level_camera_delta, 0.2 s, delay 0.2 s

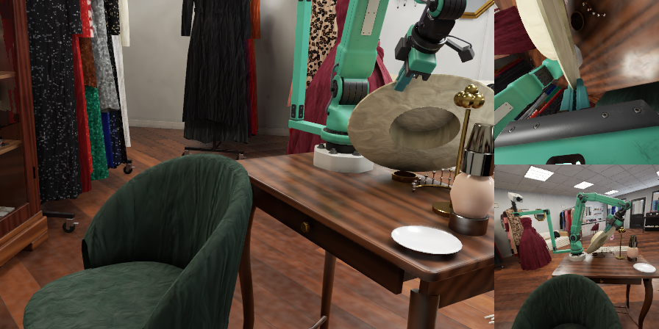R 344 115 1132, -12 75 65, -10 64 -76, 3. Camera 382, 1 27 96, 100 -4 0

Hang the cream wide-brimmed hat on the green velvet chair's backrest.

R495505502499502500497
